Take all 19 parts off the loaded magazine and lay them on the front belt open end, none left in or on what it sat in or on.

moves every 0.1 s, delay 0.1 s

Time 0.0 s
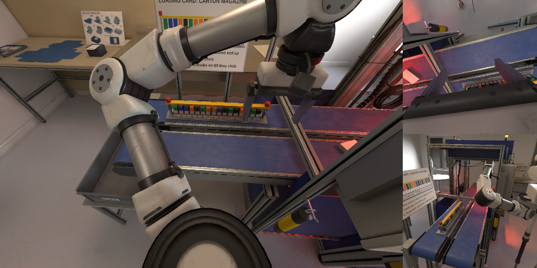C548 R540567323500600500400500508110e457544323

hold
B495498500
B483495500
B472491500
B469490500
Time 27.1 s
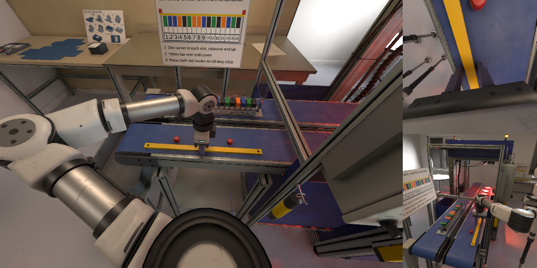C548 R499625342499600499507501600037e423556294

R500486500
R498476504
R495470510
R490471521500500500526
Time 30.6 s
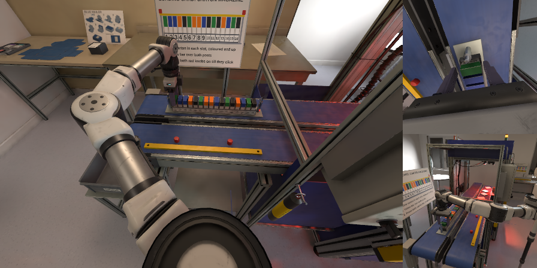C548 R466613404499600499507501600053e442559318

R500501499
hold
R500501499500500500494
hold
hold
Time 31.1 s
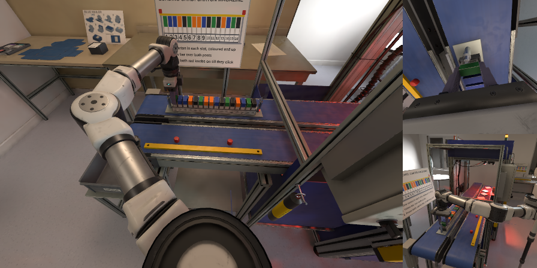C548 R466613404499600499507501600043e442559318

R500493499
R500485499
R500475499
R498470497
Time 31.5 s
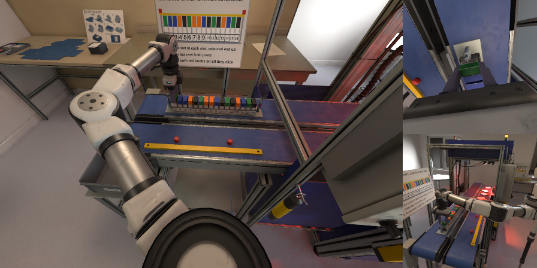C548 R466610404499600500507501600043e442558317

R492474486
R484483474
R478494464
R475503458e466501461
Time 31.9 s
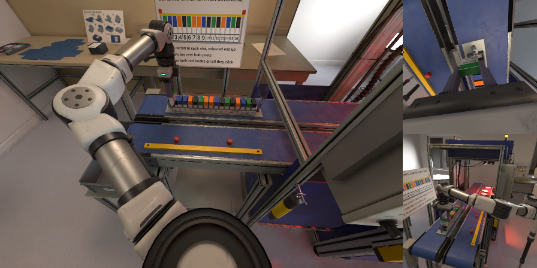C548 R463600398499600500507500600043e438552312

R473507455
R473509455499500500500
R474513457
R476519461
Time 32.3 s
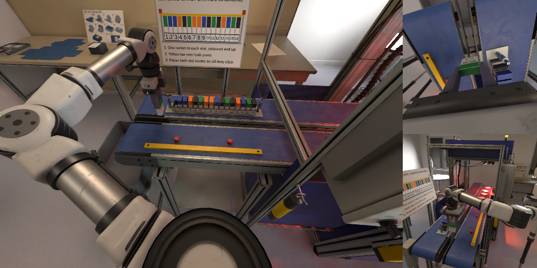C548 R452602380499600500507500600043e425553294

R482525471
R489526483
R495522492
R499515498
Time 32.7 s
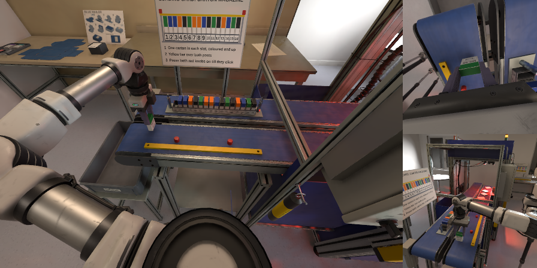C548 R444613367499600499507501600043e417558281

R500507500
hold
hold
R500502500500500500519
hold
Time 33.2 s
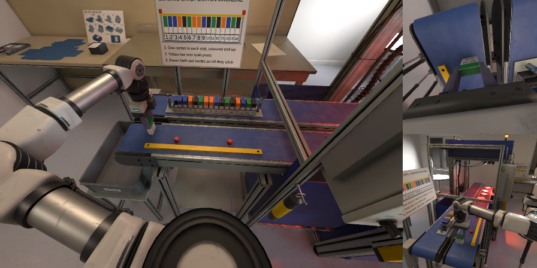C548 R444615367499600499507501600043e417558281

hold
hold
hold
hold
R500493500
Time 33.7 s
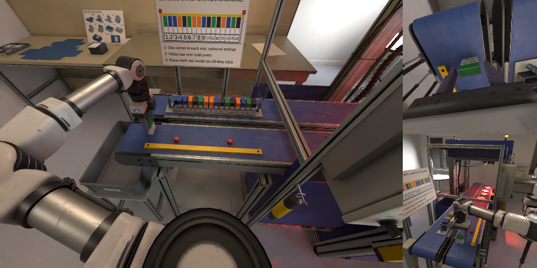C548 R444615367499600499507501600062e417558281

R500482500
R503474503
R508472509
R515477519
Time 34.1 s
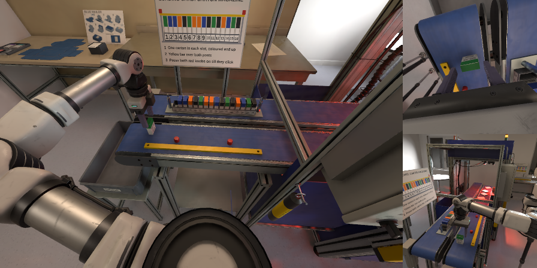C548 R444609367499600499507501600062e418555281

R523485530
R528492537
R530497538
R530499538e525504539
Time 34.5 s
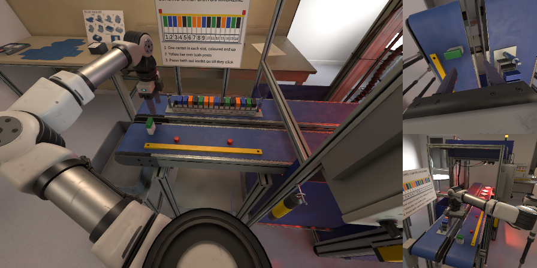C548 R453602379499600499507501600062e425552294

R530499538
R529501538
R528503536
R522507529
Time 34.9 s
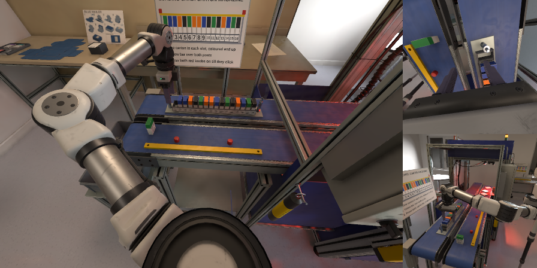C548 R465601395499600499507502600062e437553311

R513512517
R505512508
hold
R501501501
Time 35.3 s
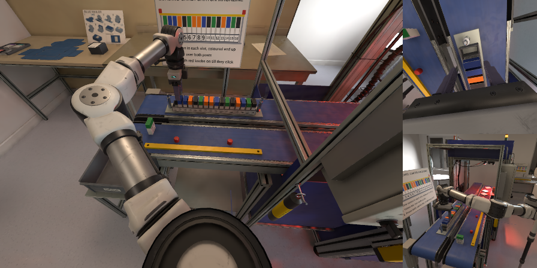C548 R472605403498600499507502600062e444555318

hold
hold
R500508500
R500516500
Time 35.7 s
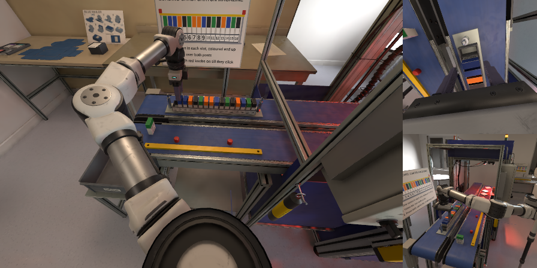C548 R472606404498600499507501600062e444556319

R499519500
R499516500
R500508500
hold
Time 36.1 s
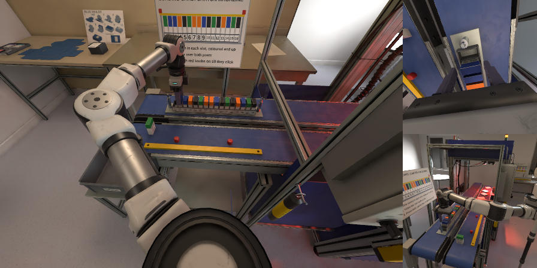C548 R472613404499600499507501600062e443559319

R500500500
R500500500500500499477
hold
R500500500500500500500
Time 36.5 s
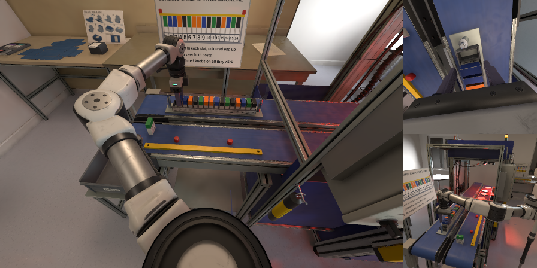C548 R472613404499600499507501600062e443559319

hold
hold
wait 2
R499501499500500500494
hold
